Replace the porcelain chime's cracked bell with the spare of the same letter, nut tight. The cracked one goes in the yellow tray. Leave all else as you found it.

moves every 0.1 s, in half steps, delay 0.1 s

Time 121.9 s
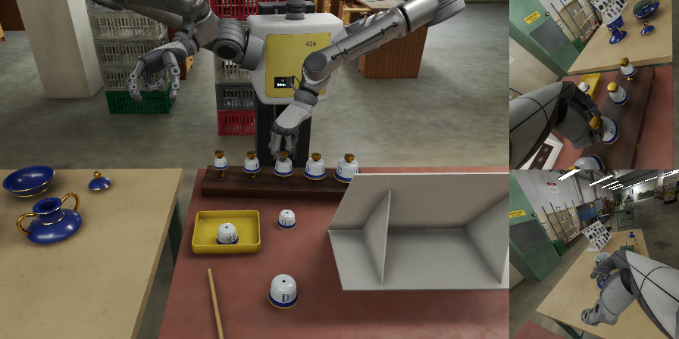C532 R443582464504565424400500495063t512511634i526590635m507591635r489544571e398534550 L521633481500600501559499580022t515470634i525432635m507432635r489453560e610537503

L499498503499400498500i500493500m500492500r500503507
L499496503497392499500t500501500m500496500r500503507e390490497
L499498503499392498500i500499500r500501506
L501500502498392497500m500501500r500500504
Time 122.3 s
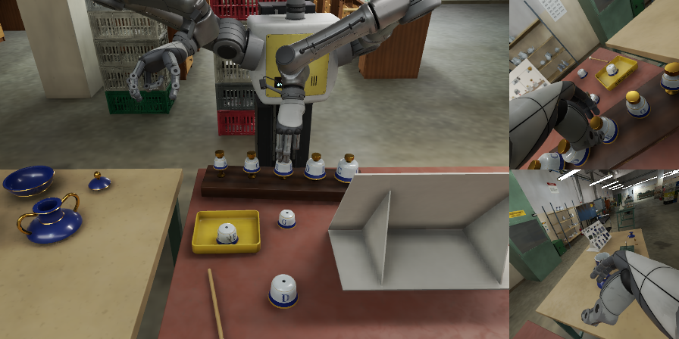C532 R443582464504565424400500495063t512511634i526590635m507591635r489544571e398534550 L521633481499600501490499600032t515473634i525425635m507425635r489456567e590536503

L502500503498392497500r500500503
L502498503501390497500
L502500503502390499500
L502500503501392497500r500500501
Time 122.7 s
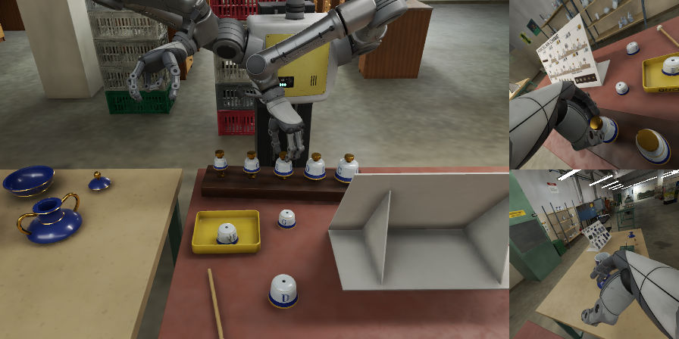C532 R443582464504565424400500495063t512511634i526590635m507591635r489544571e399534549 L521632481499600500421499561031t515473634i525426635m507425635r489456571e575542502

L502500503499392498500e460548491
L501500502500392500500
L501500502500392500500
L502500503501392502500
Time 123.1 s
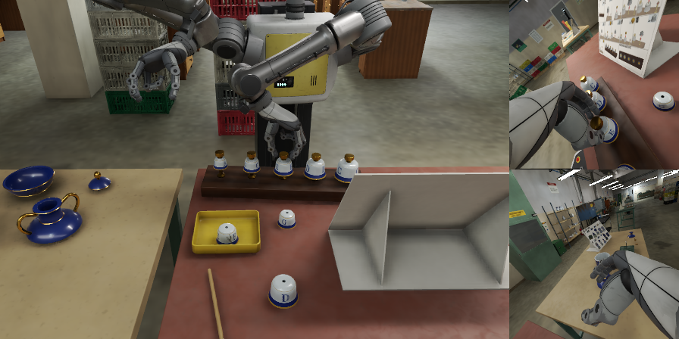C532 R443582464504565424400500495063t512511634i526590635m507591635r489544571e399534549 L521633481500600500401500484031t515473634i525426635m507425635r489456571e570553499

L502500503501392502500
L503500501501392502500
L503500501501392502500e548532483
L502498503501392502500
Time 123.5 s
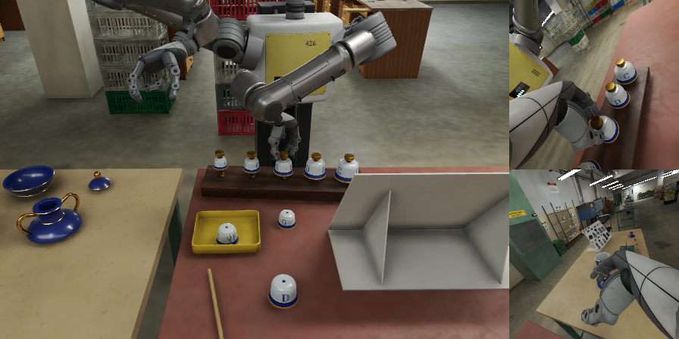C532 R443582464504565424400500495063t512511634i526590635m507591635r489544571e399534549 L521633481500600499443500418031t515473634i525426635m507425635r489456572e578561495

L502498503501390502500
L504498502501390502500
L504498502502392503500
L501498502500392504500
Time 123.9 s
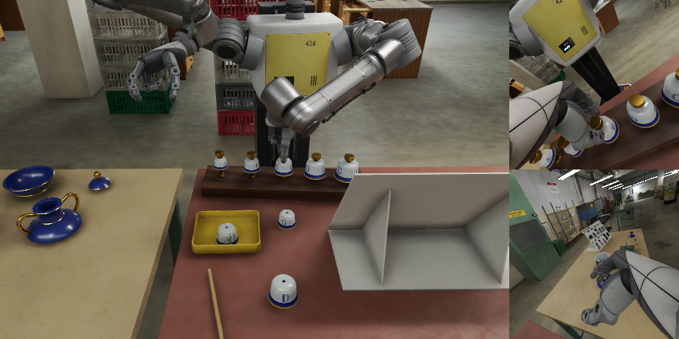C532 R443582464504565424400500495063t512511634i526590635m507591635r489544571e398534550 L521633481502600499520499402031t515473634i525426635m507425635r489456572e597562494

L501498502500390504500e601480515
L502496503499390503500
L502496503499396503500
L501496502500412504500
